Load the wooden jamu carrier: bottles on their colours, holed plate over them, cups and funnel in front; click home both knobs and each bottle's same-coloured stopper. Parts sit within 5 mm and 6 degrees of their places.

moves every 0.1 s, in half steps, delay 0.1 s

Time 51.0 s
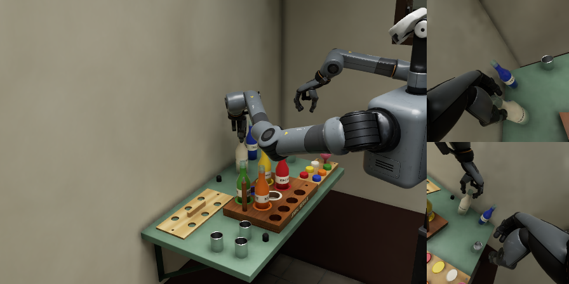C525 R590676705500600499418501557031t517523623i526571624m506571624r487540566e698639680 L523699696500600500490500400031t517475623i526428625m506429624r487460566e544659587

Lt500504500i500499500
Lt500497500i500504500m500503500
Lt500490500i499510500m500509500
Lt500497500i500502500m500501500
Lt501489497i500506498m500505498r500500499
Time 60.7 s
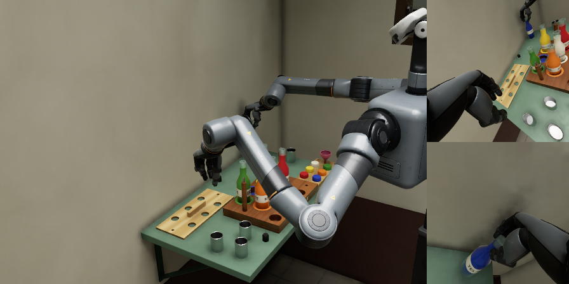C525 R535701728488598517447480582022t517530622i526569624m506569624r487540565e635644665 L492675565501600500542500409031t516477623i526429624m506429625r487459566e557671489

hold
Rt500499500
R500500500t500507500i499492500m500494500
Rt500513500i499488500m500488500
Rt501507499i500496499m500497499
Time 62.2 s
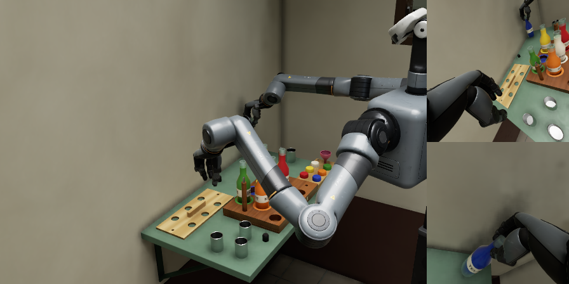C525 R535697728489598517447480582015t516531623i525563624m506562624r487540561e635643666 L492675565501600500542500409031t516477623i526429624m506429625r487459566e557671489

R502484499
hold
Rr500501498
hold
R499494493
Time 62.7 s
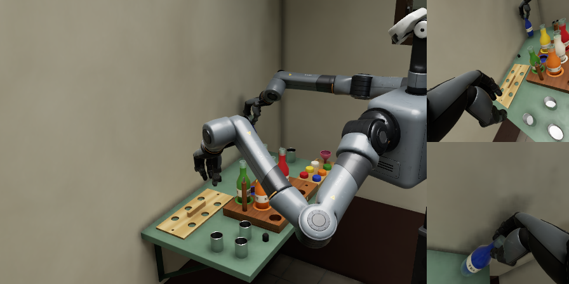C525 R535695728489598517447480582015t516531623i525563624m506562624r487541558e636642667 L492675565501600500542500409031t516477623i526429624m506429625r487459566e557671489

R496492482r500502499
R493488465
R490482442
R485476420e512506509
R482474402
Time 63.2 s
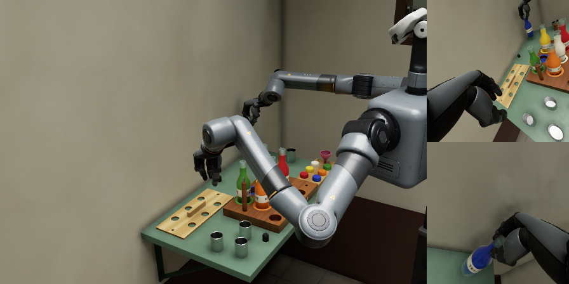C525 R533693719488598517447480582015t516531623i525563624m506562624r486543556e638642668 L492675565501600500542500409031t516477623i526429624m506429625r487459566e557671489

R480472394499500498500
R479470392e488478494
R480472391e480474490
R481476392497500500500e480480488
R486478392
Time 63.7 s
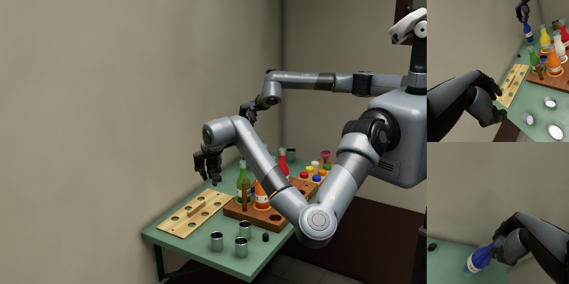C525 R527687691489598516447480582015t516531623i525563624m506562624r486543556e637640668 L492675565501600500542500409031t516477623i526429624m506429625r487459566e557671489

R489478392
R490482391
R493484388e470478475
R503490391e474480477
R512498396e480490480
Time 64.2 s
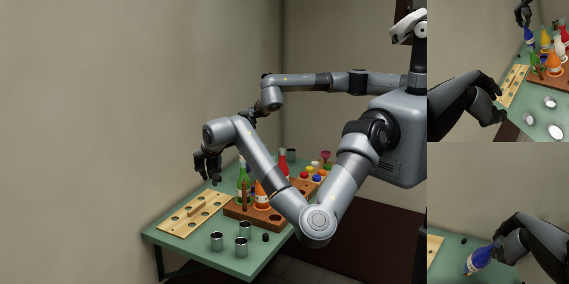C525 R524683662489598515447481582015t516531623i525563624m506562624r486543556e630636662 L492675565501600500542500409031t516477623i526429624m506429625r487459566e556671489

R521508410e486502486
R527514425e494506492
R526518449e498502497
R519522470e499500498
R509516485e499494498
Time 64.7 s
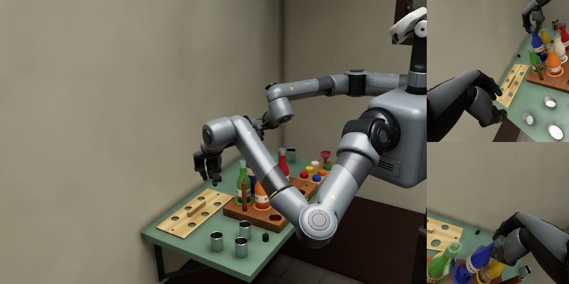C525 R530687642489598515447481582015t516531623i525563624m506562624r486543556e627636659 L492676565501600500542500409031t516477623i526429624m506429625r487459566e557670489

R502506493e495486497
R502500499e497486500
R501498502
hold
hold
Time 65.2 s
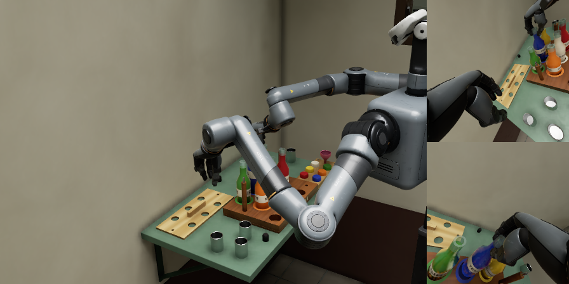C525 R531689641489598515447481582015t516531623i525563624m506562624r486543556e626634659 L492675565501600500542500409031t516477623i526429624m506429625r487459566e556671489

R502498499
hold
hold
R503504500498500501500
R503510500497500500500
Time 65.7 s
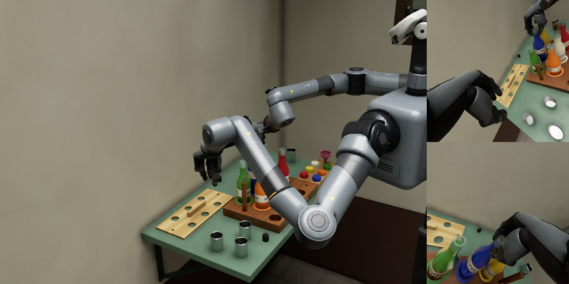C525 R531689641489598515446482582015t516531623i525563624m506562624r486543556e626634659 L492675565501600500542500409031t516477623i526429624m506429625r487459566e556671489

R503516500497500500500
R501516502
R501516502
R502514499
R502518499
